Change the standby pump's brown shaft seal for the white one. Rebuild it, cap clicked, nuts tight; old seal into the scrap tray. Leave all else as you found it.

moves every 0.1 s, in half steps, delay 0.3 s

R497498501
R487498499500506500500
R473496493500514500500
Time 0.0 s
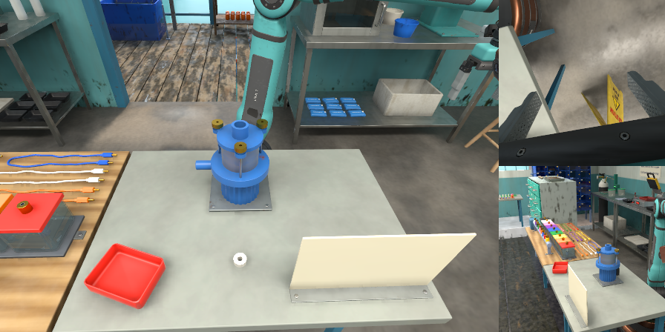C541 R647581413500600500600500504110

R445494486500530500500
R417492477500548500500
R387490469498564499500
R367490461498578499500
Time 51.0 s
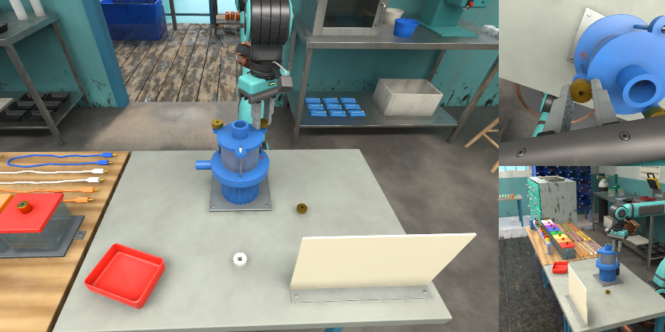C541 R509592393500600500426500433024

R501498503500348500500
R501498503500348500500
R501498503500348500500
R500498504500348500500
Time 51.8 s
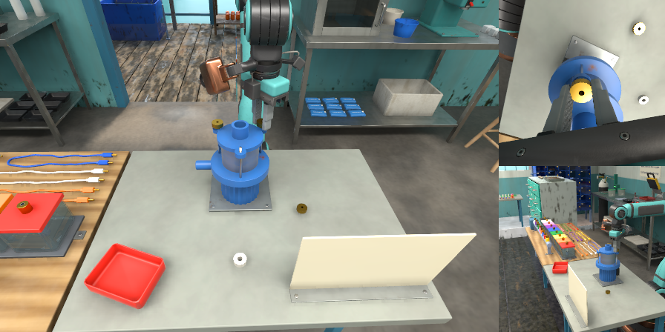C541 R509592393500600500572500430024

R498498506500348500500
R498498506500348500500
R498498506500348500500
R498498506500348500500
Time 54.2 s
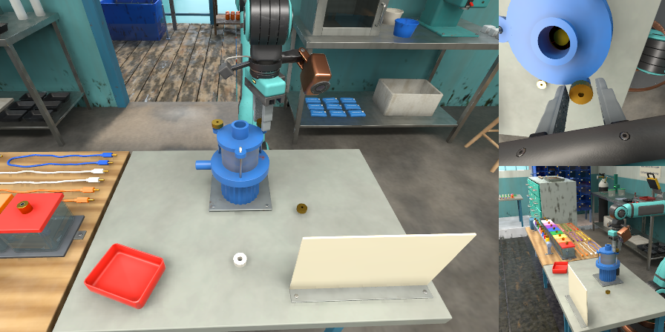C541 R509592393500600500459500591035

R502498501499644502500
R502498501499644502500
R499498502498642499500
R499498502500642500500
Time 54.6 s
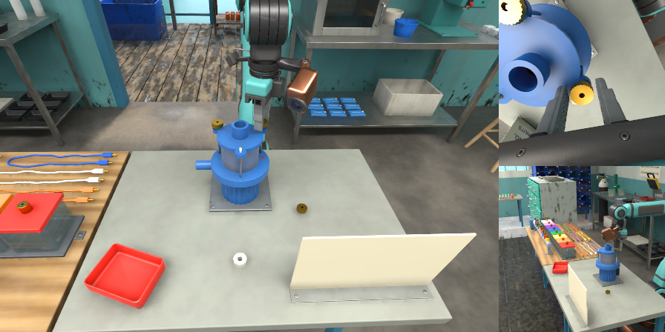C541 R509592393500600501545499589035

R499498502500642500500
R500500500499644502500
R500500500499644502500
R499500502499644502500
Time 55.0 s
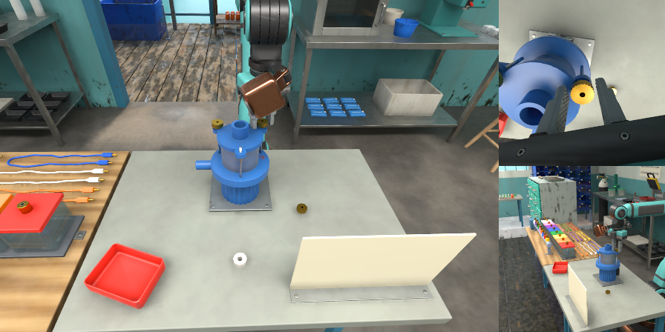C541 R509592394501600500595499531035

R499498502500644500500
R499498502500644500500
R500498500500642500500
R502498501502642501500
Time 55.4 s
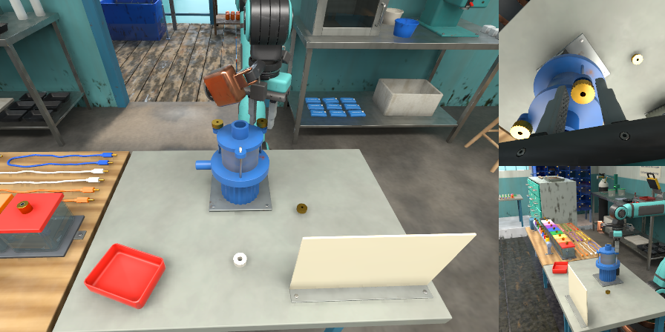C541 R509592393500600500593500464035

R502498501502642501500
R500498500500636500500
R499498502500600500500
R499498502500558500500
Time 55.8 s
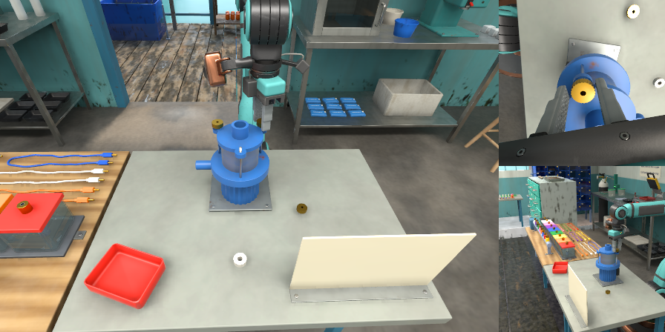C541 R509592394500600499531499405035

hold
hold
hold
hold
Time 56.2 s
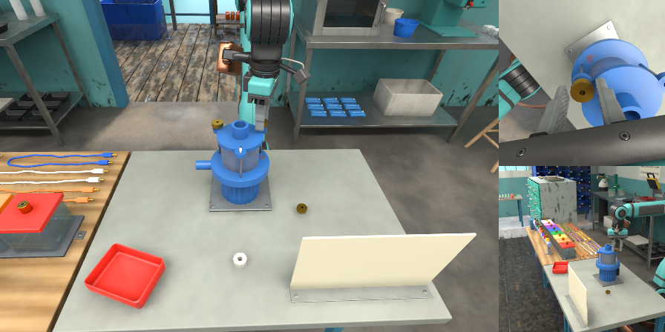C541 R509592394500600500471500404035

R500500500500456500480
R500500500500412500500
R500500500500376500500
R501498503500362500500
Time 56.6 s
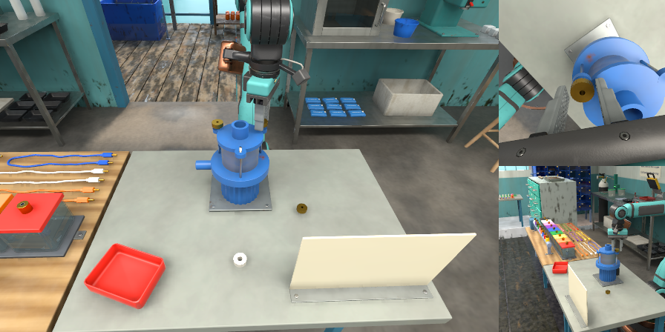C541 R509592394500600500469500405035

R501498503500358500500
R500498504500356500500
R500498504500356500500
R500498504500356500500
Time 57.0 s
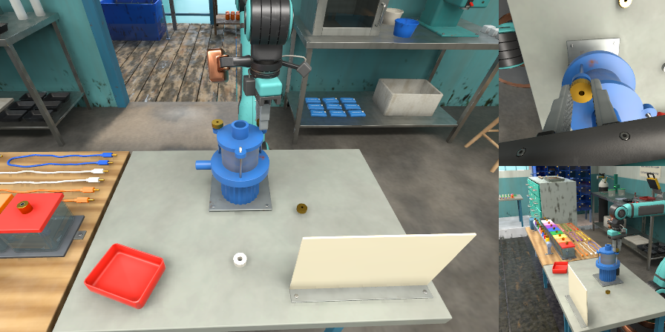C541 R509592393500600500531500405024

R500498504500356500500
R500498504500356500500
R498498506502356501500
R498498506502356501500
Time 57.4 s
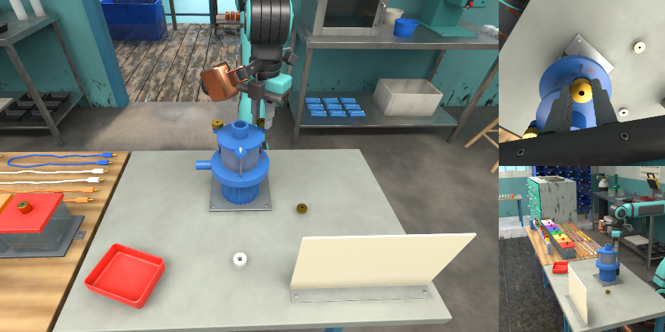C541 R509592393500600499589500454024

R498498506500356500500
R498498506500356500500
R498498506500356500500
R498498506500356500500
